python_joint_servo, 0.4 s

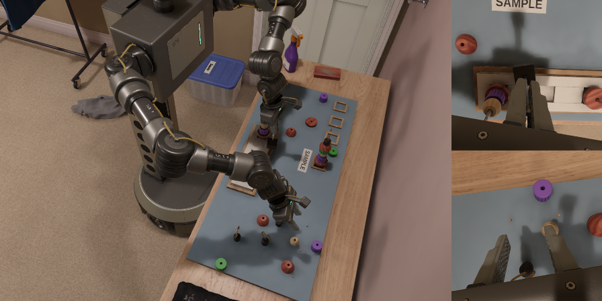R joints 95 34 -110 71 -47 -1 -67, 737 -293 113, 47 15 -87, 30 -95 -1, 44. L joints 114 -8 -116 91 -62 14 9, 522 -32 165, 17 0 -98, 0 -100 0, 4. Torso joints 750. Camera 825 -878 1236, -31 51 -81, 86 52 0
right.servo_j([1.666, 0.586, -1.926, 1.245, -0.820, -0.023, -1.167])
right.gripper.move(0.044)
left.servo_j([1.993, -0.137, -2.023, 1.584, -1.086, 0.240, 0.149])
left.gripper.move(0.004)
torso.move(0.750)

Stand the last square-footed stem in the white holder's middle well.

right.servo_j([1.554, 0.315, -1.966, 0.656, -0.769, 0.116, -1.177])
left.servo_j([2.013, -0.225, -1.987, 1.599, -1.052, 0.243, 0.099])
left.gripper.move(0.000)
torso.move(0.748)
